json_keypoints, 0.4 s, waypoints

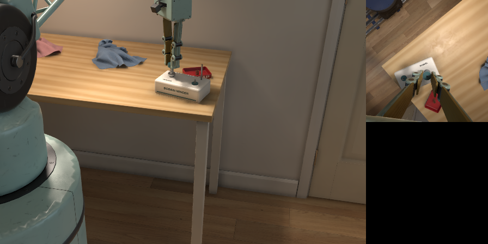R 1066 -70 120, 1 0 -100, 73 69 0, 28. Camera -498 -382 768, 86 15 -49, 18 -98 3
{"arm": {"points": [1065.8, -69.9, 239.8, 1048.8, -86.9, 119.8, 1084.1, -53.7, 119.9]}}

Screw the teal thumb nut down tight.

{"arm": {"points": [1065.8, -69.5, 239.9, 1047.2, -71.1, 119.9, 1084.6, -67.8, 119.9]}}
